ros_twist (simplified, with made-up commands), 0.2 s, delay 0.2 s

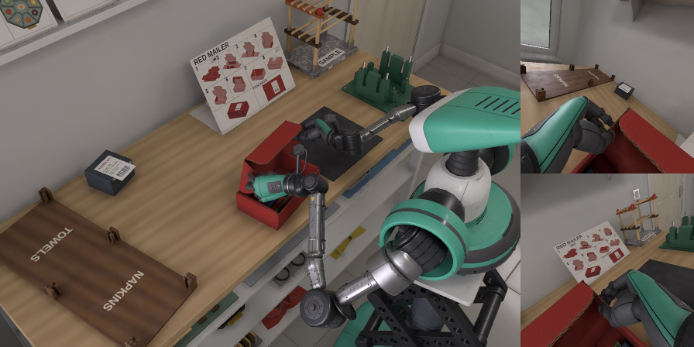R 553 -119 180, 77 35 -53, 43 -90 2, 1, tips 18 39 123, 26 56 127, 10 55 126, -10 43 56, -22 42 51. L 562 111 185, 71 -45 -53, -55 -84 -2, 0, tips 17 -40 123, 23 -58 127, 1 -52 125, -10 -43 56, -22 -42 51. Base. Camera -58 1030 1330, 38 -59 -71, -84 -55 0

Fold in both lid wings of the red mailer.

right_twist: {linear: {x: -0.069, y: 0.005, z: -0.110}, angular: {x: 0.26, y: -0.50, z: 0.01}}
right_gripper: {position: 0.000}
right_thumb: {thumb_x: 0.000, thumb_y: 0.000, thumb_z: 0.000}
right_index: {index_x: 0.000, index_y: 0.000, index_z: 0.000}
right_middle: {middle_x: 0.000, middle_y: 0.000, middle_z: 0.000}
right_ring: {ring_x: 0.000, ring_y: 0.000, ring_z: 0.000}
right_little: {little_x: 0.000, little_y: 0.000, little_z: 0.000}
left_twist: {linear: {x: -0.069, y: 0.006, z: -0.113}, angular: {x: -0.34, y: -0.42, z: 0.03}}
left_gripper: {position: 0.000}
left_thumb: {thumb_x: 0.000, thumb_y: 0.000, thumb_z: 0.000}
left_index: {index_x: 0.000, index_y: 0.000, index_z: 0.000}
left_middle: {middle_x: 0.000, middle_y: 0.000, middle_z: 0.000}
left_ring: {ring_x: 0.000, ring_y: 0.000, ring_z: 0.000}
left_little: {little_x: 0.000, little_y: 0.000, little_z: 0.000}
cmd_vel: {linear: {x: 0.000, y: 0.000}, angular: {z: 0.00}}
